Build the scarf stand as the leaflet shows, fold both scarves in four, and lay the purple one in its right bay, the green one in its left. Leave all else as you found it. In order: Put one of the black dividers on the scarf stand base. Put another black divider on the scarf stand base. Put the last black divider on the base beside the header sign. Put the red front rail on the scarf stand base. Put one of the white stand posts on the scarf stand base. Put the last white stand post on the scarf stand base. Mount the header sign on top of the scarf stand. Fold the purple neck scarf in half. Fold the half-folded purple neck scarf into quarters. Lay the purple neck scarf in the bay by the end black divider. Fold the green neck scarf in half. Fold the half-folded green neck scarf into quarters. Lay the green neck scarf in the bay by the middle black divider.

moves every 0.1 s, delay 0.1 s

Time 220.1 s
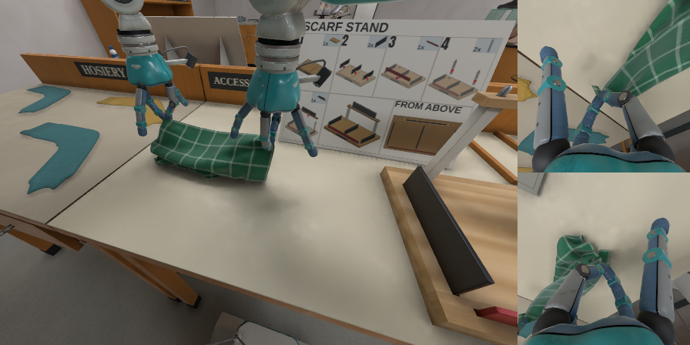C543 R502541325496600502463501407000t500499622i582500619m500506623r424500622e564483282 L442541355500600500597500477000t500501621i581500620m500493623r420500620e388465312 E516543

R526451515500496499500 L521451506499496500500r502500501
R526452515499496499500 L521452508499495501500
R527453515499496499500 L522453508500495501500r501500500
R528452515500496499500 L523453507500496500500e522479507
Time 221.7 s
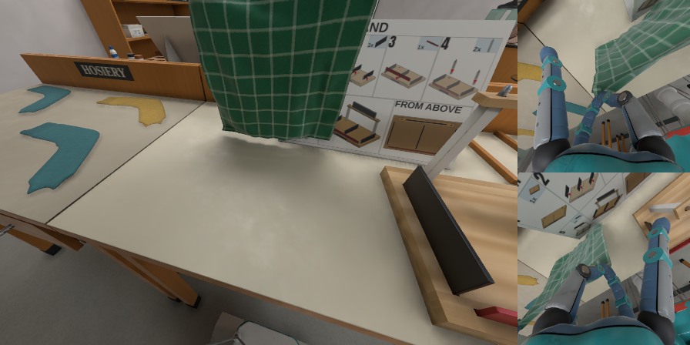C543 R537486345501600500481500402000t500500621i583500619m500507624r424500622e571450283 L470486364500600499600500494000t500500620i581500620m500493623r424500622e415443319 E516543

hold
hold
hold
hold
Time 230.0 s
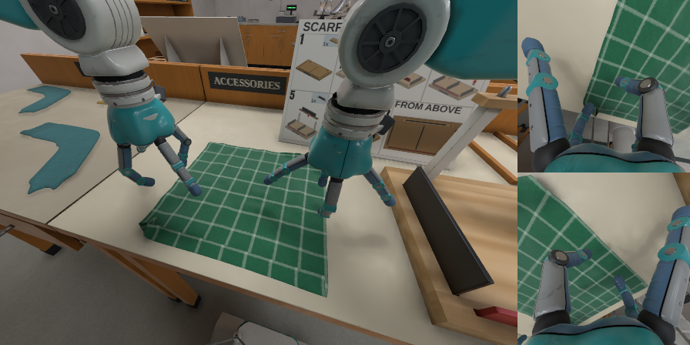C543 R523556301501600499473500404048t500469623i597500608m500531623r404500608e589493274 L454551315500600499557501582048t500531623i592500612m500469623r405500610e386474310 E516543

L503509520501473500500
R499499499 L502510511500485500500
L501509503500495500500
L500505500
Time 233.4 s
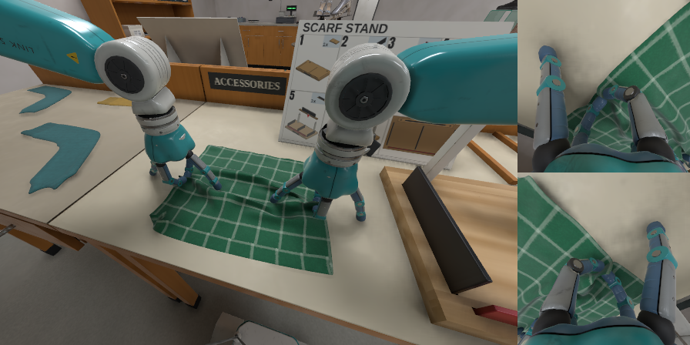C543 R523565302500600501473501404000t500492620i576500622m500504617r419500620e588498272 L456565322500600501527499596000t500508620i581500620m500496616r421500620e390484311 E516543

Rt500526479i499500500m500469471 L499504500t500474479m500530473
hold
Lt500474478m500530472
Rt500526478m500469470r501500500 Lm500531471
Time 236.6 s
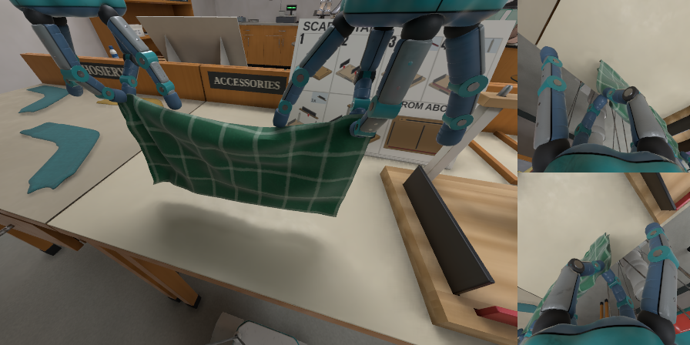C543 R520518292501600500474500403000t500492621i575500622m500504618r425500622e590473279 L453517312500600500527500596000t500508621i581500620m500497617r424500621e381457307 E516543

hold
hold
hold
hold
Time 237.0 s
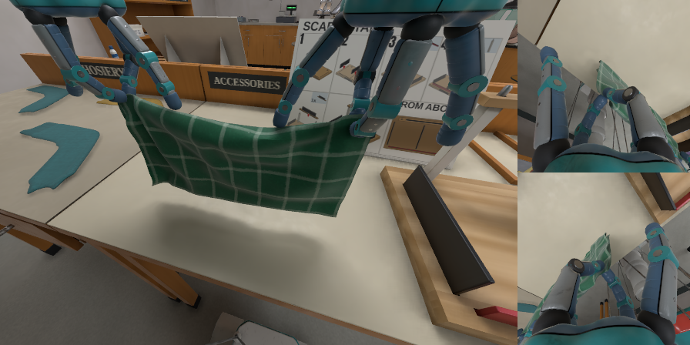C543 R520518292501600500474500403000t500492621i575500622m500504618r425500622e590473279 L453517312500600500527500596000t500508621i581500620m500497617r424500621e381457307 E516543

R503513510 L503512510
R506526521 L506526522
R508532527 L507532527
R509530529 L507530528
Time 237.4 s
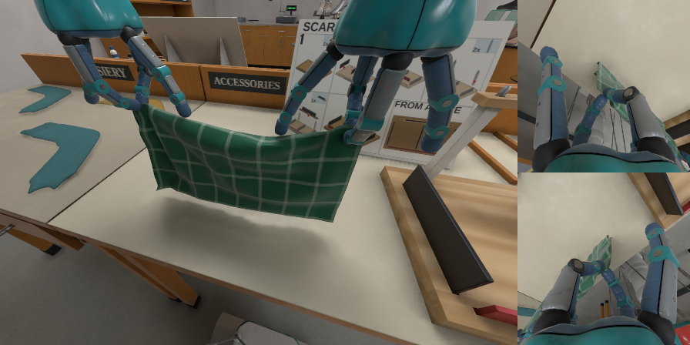C543 R522524297501600500474500404000t500492621i575500622m500504618r425500622e591476278 L454523317500600500527500596000t500508621i581500620m500497617r424500621e383460309 E516543

R508528528 L508529528
R508528528 L508528529
R509528530 L508528530
R509527530 L508527530e517513508
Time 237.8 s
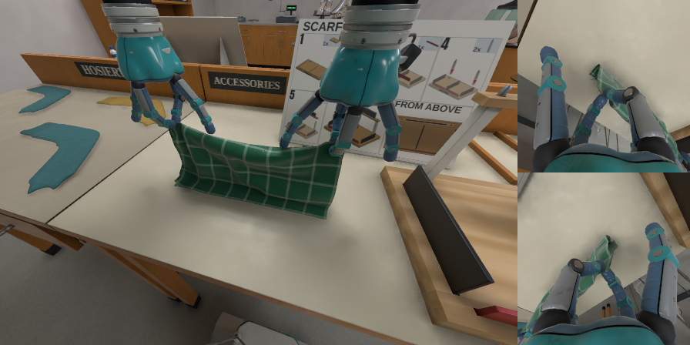C543 R525537309501600500474500404000t500492621i575500622m500504618r425500622e589482278 L458537329500600499527501596000t500508621i581500620m500497617r424500621e389469313 E516543

R508527530 L508527530
R508527530 L508527530
R508527530 L508528529
R508526528 L508526528
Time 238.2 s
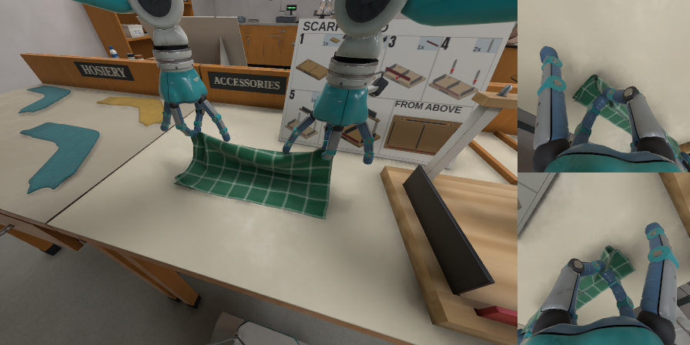C543 R529550323501600499474499404000t500492621i575500622m500504618r425500622e584487278 L461549343500600499527501596000t500508621i581500620m500497617r424500621e397476316 E516543

R507521522 L506522522
R505516515 L504517515
R502510508 L503510508
R501505503 L501504504
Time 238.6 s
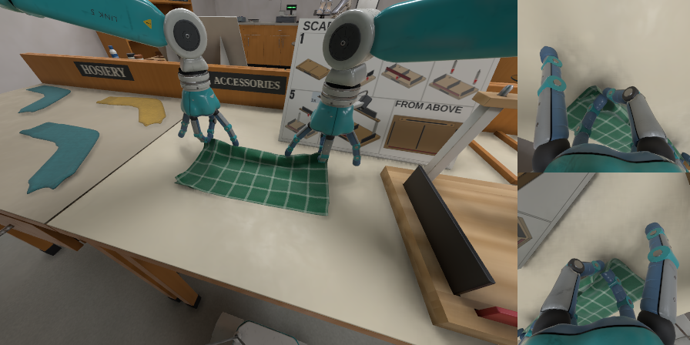C543 R531559332500600499473499404000t500492621i575500622m500504618r425500622e576490279 L464558352500600499527501596000t500507621i581500620m500497617r424500621e405482317 E516543

R500501501 L500501501
hold
hold
L500498499
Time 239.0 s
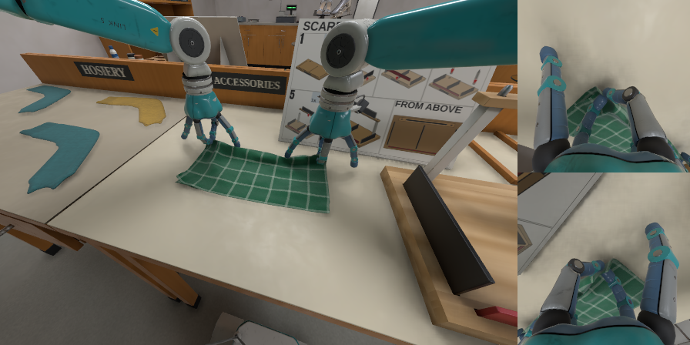C543 R532562334500600500473500404000t500492621i575500622m500504618r425500622e575491279 L464561354500600500527500596000t500507621i581500620m500497617r424500621e406483318 E516543

hold
Ri501500500m500469470 Lt500474477m500529471
Rt500518486i506500497m500477481r494500497 Lt500481485i506500496m500521482r495500498
Rt500501497i512500494m500497497r488500494 Lt500498496i512500491m500501498r489500494
Rt500489502i515500491m500514504r483500489 Lt500511501i511500492m500484505r485500491
Rt500487502i513500491m500518505r486500491 Lt500513502i514500489m500481506
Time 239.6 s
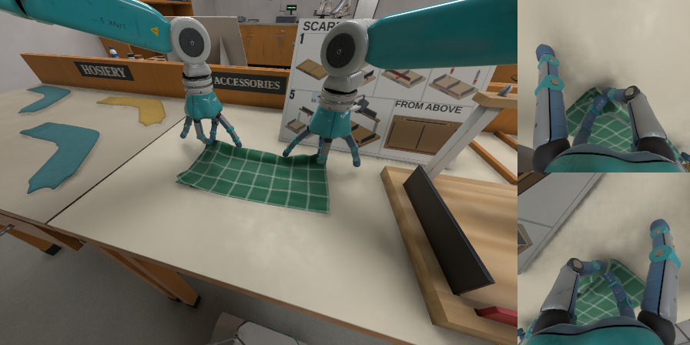C543 R532561334500600500473500404000t500491620i583500618m500504618r417500618e575491279 L464561354500600500527500596000t500509621i585500617m500497617r418500618e406483318 E516543

Rt500487503i509500493m500518506r489500492 Lt500513503m500481506r491500493
Rt500494502i507500494m500509503 Lt500506502m500491503r493500495
Rt500499501m500502501 Li503500497m500497501
Rt500501500 Lt500499500r497500497
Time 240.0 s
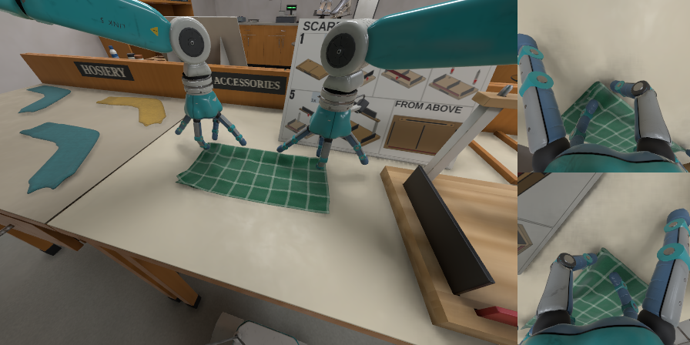C543 R532561334500600500473500404030t500478623i594500610m500521623r404500609e575491279 L464561354500600500527500596030t500522623i596500608m500479623r405500610e406483318 E516543

Lm500501500
hold
Lr497500497
Lr497500497
R499497499t500496500m500504500 L499497499
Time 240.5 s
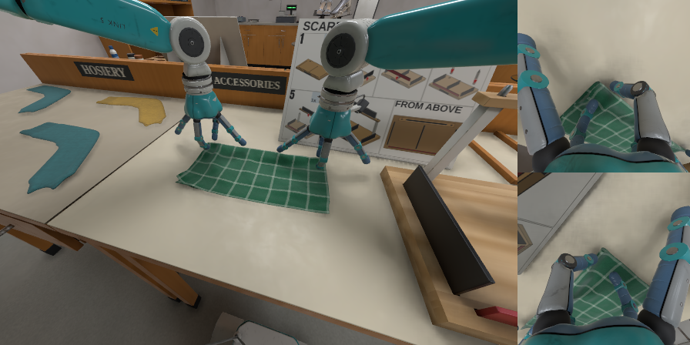C543 R532561334500600500473500404028t500479623i596500608m500521623r404500609e575491279 L464561354500600500527500596028t500521623i596500608m500479623r407500611e406483318 E516543

R498487496t500489500m500511500 L498486498r497500497
R495477492500503500500 L496474497
R488477485501518500500 L492469493500504500500
R480483479501534500500 L487470488500510500500
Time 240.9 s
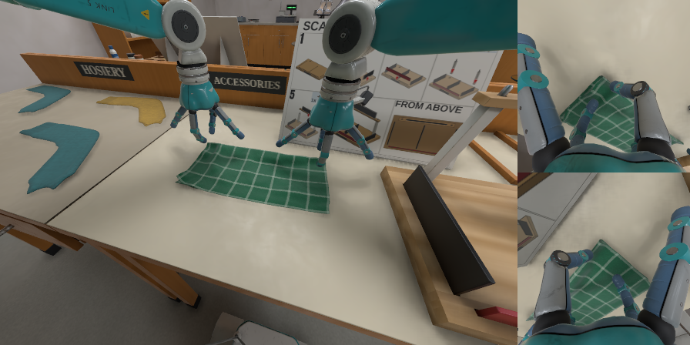C543 R531557333500600500472500404044t500471623i596500608m500528623r404500609e577489279 L463556353500600500527500596028t500521623i596500608m500479623r407500611e404480318 E516543

R477489478501541501500e499502500 L479472482500517500500
R477494483500542501500 L473473477500522500500
R479499491500542501500 L470472474500525500500
R480502498501542500500 L472474475500524500500
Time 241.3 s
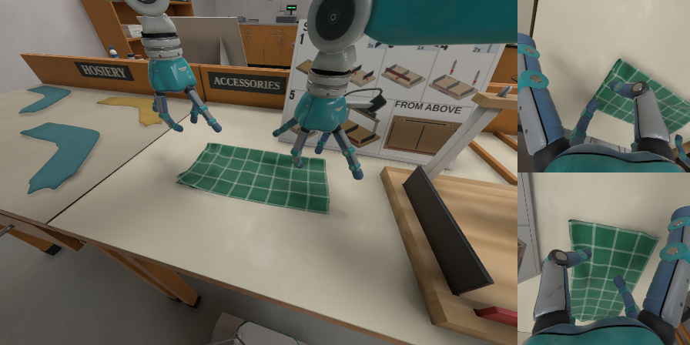C543 R521552324500600500421500439050t500468623i596500608m500531623r404500609e577490279 L453543345500600500552500585028t500521623i596500608m500479623r407500611e393472314 E516543

R481504501501543500500 L479480481500518499500
R482504502501542500500 L488488489500510500500
R482505503500542500500 L495494495499504500500
R483505503500540501500 L499498498499501500500
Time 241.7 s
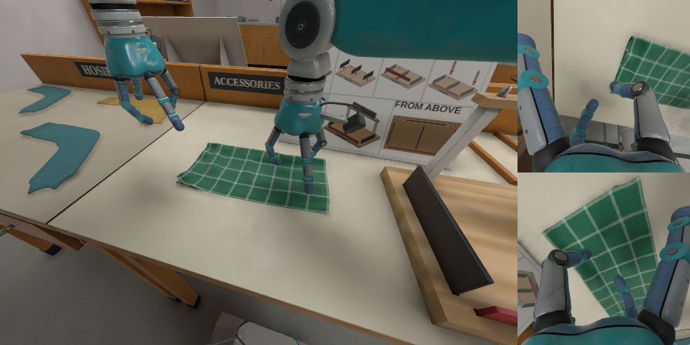C543 R513554325500600500400500498050t500468623i596500608m500532623r404500609e569494279 L446536338500600501570499571028t500521623i596500608m500479623r407500611e382465308 E516543

R487503502501530500500
R492501500501518500500
R497499500501508500500
hold
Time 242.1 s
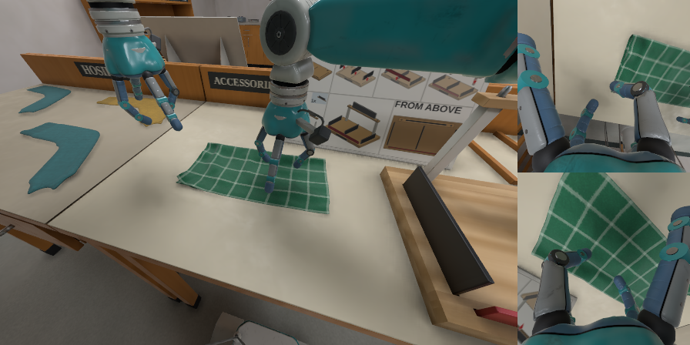C543 R508556326500600500407500536050t500468623i596500608m500532623r404500609e562496278 L446536338500600500571500571028t500521623i596500608m500479623r407500611e382465308 E516543

R500499499500500500500
hold
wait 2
B500500505
B500500518
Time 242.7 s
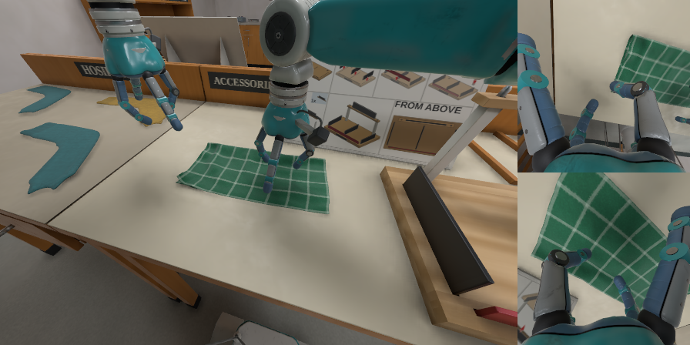C543 R508556326500600500407500536050t500468623i596500608m500532623r404500609e562496278 L446536338500600500570500571028t500521623i596500608m500479623r407500611e382465308 E516543

R499498499 L499498499 B500500535
B500501543
B500503538
L500499500 B500504524
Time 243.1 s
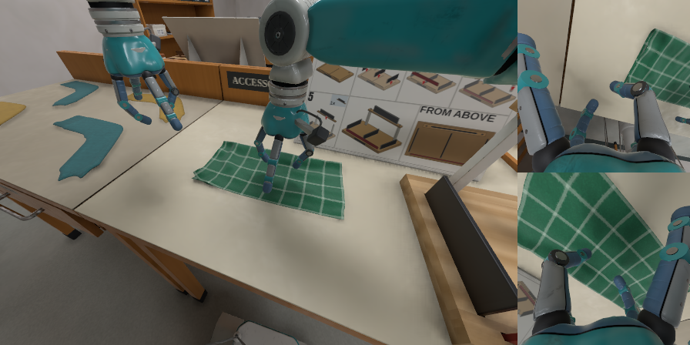C543 R508556326500600500407500536050t500468623i596500608m500532623r404500609e563496278 L446536338500600500570500571028t500521623i596500608m500479623r407500611e383465310 E516543

hold
L501498499
hold
hold
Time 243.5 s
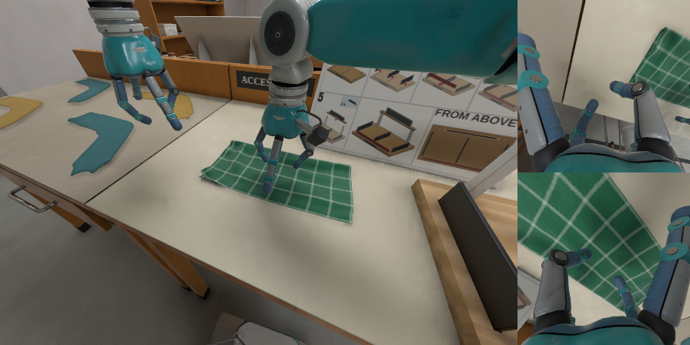C543 R508556326500600500407500536050t500468623i596500608m500532623r404500609e562496278 L446536338500600500570500571028t500521623i596500608m500479623r407500611e382465308 E516543

hold
R500501500 B500500500
R499510500
R499519500
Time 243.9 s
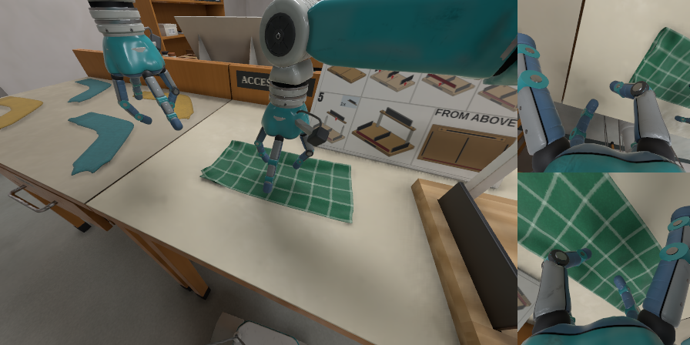C543 R508557326500600500407500536050t500468623i596500608m500532623r404500609e562496278 L446536338500600500570500571028t500521623i596500608m500479623r407500611e382465308 E516543

R500520500
R500515500
R500508499
R501504499
